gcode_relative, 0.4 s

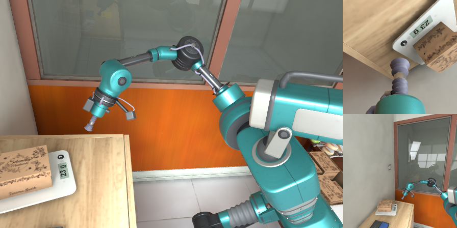R 599 -184 110, 44 25 -86, 13 93 34, 40. Camera 541 425 650, -24 -76 -60, -97 18 15

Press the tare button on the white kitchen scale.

G91 G1 X47.6 Y8.5 Z-38.3 A3.4 B-4.7 C-2.7 S40.0
